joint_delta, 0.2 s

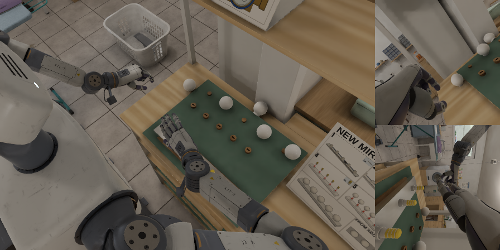R joints 55 38 -106 122 -24 -30 27, 388 50 146, 69 33 -65, -23 94 23, 30, tips 55 104 75, 27 143 97, 4 153 102, -17 145 97, -40 122 87. L joints 3 86 -55 120 -53 -32 126, 438 352 135, 46 -10 -88, -87 18 -47, 14, tips 15 -27 124, 15 -68 125, 6 -44 74, -10 -40 66, -21 -39 59. Torso joints 872. Base. Camera 135 -373 1022, 27 45 -85, 74 -67 -12

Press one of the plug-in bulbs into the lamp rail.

R436429563487539365557501t500500500i500499501m500500500r500500500l500502498 L500500500500499500502501t500500500i500500500m500500500r500499499l500500499 B500500500
